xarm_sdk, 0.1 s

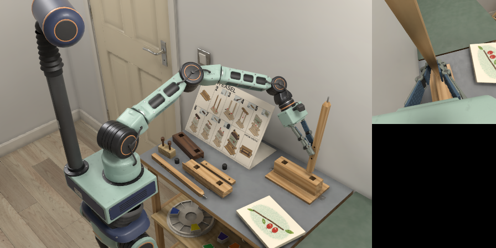R 668 -362 213, 0 -70 -72, -100 0 0, 22. Base. Camera -599 -1084 1350, 53 61 -58, 74 -68 -4
arm.set_servo_cartesian([667.7, -361.7, 213.1, -179.9, -44.1, -90.1])
arm.set_gripper_position(133)
base.move(0.0, 0.0, 0.0)

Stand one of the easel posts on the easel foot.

arm.set_servo_cartesian([668.9, -366.9, 213.1, -179.8, -47.2, -90.1])
arm.set_gripper_position(1)
base.move(-0.2, -0.1, 0.0)
